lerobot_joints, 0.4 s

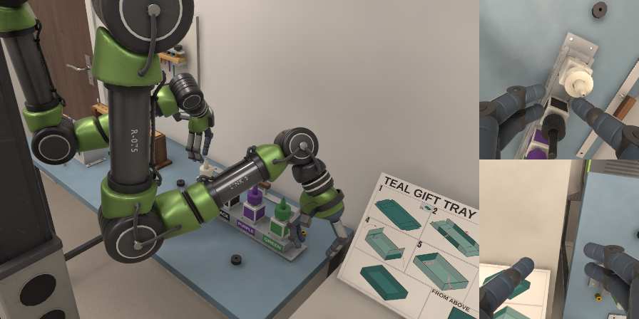R joints 23 -14 126 -32 -87 -131, 353 -398 203, 0 0 -100, -21 98 0, 51, tips 0 -35 146, 12 33 146, -12 34 146. L joints -28 -2 114 -28 -82 -137, 463 74 197, 1 -1 -100, 95 31 0, 27, tips 0 22 145, 12 -22 146, -12 -22 146. Torso joints 816. Base. Camera -266 -710 804, 65 57 -50, 67 -74 3
{"right_j1.pos": 22.9, "right_j2.pos": -13.8, "right_j3.pos": 125.7, "right_j4.pos": -31.7, "right_j5.pos": -86.9, "right_j6.pos": -130.5, "right_grip.pos": 41, "right_thumb_x.pos": 0.0, "right_thumb_y.pos": -35.1, "right_thumb_z.pos": 145.7, "right_index_x.pos": 11.5, "right_index_y.pos": 33.4, "right_index_z.pos": 146.0, "right_middle_x.pos": -11.5, "right_middle_y.pos": 33.6, "right_middle_z.pos": 146.2, "left_j1.pos": -27.9, "left_j2.pos": -2.5, "left_j3.pos": 113.7, "left_j4.pos": -27.6, "left_j5.pos": -81.6, "left_j6.pos": -136.9, "left_grip.pos": 21, "left_thumb_x.pos": 0.0, "left_thumb_y.pos": 21.8, "left_thumb_z.pos": 144.6, "left_index_x.pos": 11.5, "left_index_y.pos": -22.1, "left_index_z.pos": 146.1, "left_middle_x.pos": -11.5, "left_middle_y.pos": -22.2, "left_middle_z.pos": 146.0, "t1.pos": 815.8, "forward.pos": 0.0, "left.pos": 0.0, "turn_left.pos": 0.0}

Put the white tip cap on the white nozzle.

{"right_j1.pos": 22.9, "right_j2.pos": -13.8, "right_j3.pos": 125.6, "right_j4.pos": -31.8, "right_j5.pos": -86.9, "right_j6.pos": -130.5, "right_grip.pos": 41, "right_thumb_x.pos": 0.0, "right_thumb_y.pos": -35.4, "right_thumb_z.pos": 145.8, "right_index_x.pos": 11.5, "right_index_y.pos": 33.9, "right_index_z.pos": 146.1, "right_middle_x.pos": -11.5, "right_middle_y.pos": 34.1, "right_middle_z.pos": 146.3, "left_j1.pos": -13.9, "left_j2.pos": -12.5, "left_j3.pos": 120.2, "left_j4.pos": -28.7, "left_j5.pos": -79.4, "left_j6.pos": -134.7, "left_grip.pos": 20, "left_thumb_x.pos": 0.0, "left_thumb_y.pos": 22.4, "left_thumb_z.pos": 144.7, "left_index_x.pos": 11.5, "left_index_y.pos": -21.0, "left_index_z.pos": 145.7, "left_middle_x.pos": -11.5, "left_middle_y.pos": -21.5, "left_middle_z.pos": 147.1, "t1.pos": 815.8, "forward.pos": 0.1, "left.pos": 0.0, "turn_left.pos": 0.0}
